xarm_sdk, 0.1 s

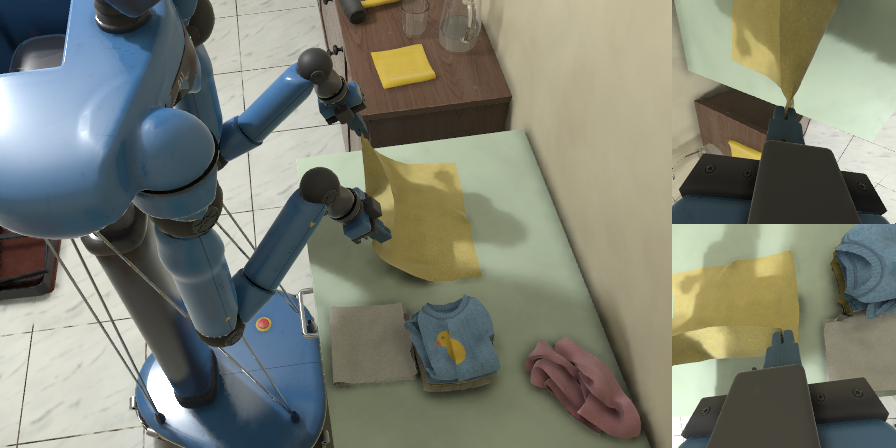R 407 -65 969, 54 3 -84, 0 -100 -3, 2. L 407 239 970, 41 0 -91, -91 0 -41, 2. Base. Camera 258 -890 2172, 4 58 -81, 99 -13 -5
right.set_servo_cartesian([407.3, -64.9, 969.1, -177.7, -32.3, -1.2])
right.set_gripper_position(15)
left.set_servo_cartesian([406.8, 238.9, 969.8, -155.7, 0.1, -90.0])
left.set_gripper_position(18)
base.move(0.0, 0.0, 0.0)

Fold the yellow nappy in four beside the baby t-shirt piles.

right.set_servo_cartesian([380.6, -64.8, 953.2, -177.7, -29.4, -1.2])
right.set_gripper_position(0)
left.set_servo_cartesian([380.9, 238.8, 954.2, -158.4, 0.1, -90.0])
left.set_gripper_position(0)
base.move(0.2, 0.0, 0.0)
